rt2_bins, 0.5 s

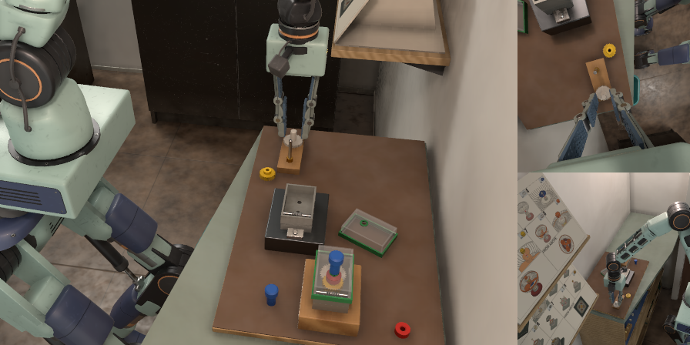R 416 149 64, 0 1 -100, -100 -5 0, 28. Camera 520 -656 669, -15 73 -66, 98 21 0

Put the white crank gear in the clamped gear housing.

0 128 128 128 128 128 128 242
